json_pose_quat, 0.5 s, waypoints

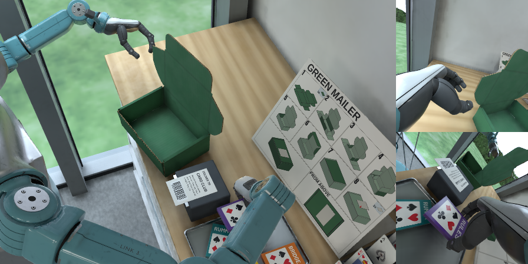R 513 -336 882, 12 -11 -99, 23 97 -8, 64, tips 15 5 125, 21 84 125, 4 84 125. L 580 229 970, -2 -87 -50, -100 3 0, 34, tips 15 -22 124, 21 -71 125, 4 -72 125. Base. Camera 70 -698 1908, 38 49 -79, 79 -62 -1
{"right": {"position": [0.513, -0.336, 0.882], "rotation": [0.064, 0.113, 0.990, -0.047], "gripper": 0.064, "thumb": [0.015, 0.005, 0.125], "index": [0.021, 0.084, 0.125], "middle": [0.004, 0.084, 0.125]}, "left": {"position": [0.580, 0.229, 0.970], "rotation": [0.357, 0.604, -0.621, 0.349], "gripper": 0.034, "thumb": [0.015, -0.022, 0.124], "index": [0.021, -0.071, 0.125], "middle": [0.004, -0.072, 0.125]}, "base": [0.000, 0.000, 0.000]}

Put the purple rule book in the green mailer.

{"right": {"position": [0.509, -0.290, 0.959], "rotation": [0.070, 0.086, 0.993, -0.033], "gripper": 0.049, "thumb": [0.017, 0.041, 0.119], "index": [0.021, 0.061, 0.122], "middle": [0.004, 0.071, 0.122]}, "left": {"gripper": 0.035}}
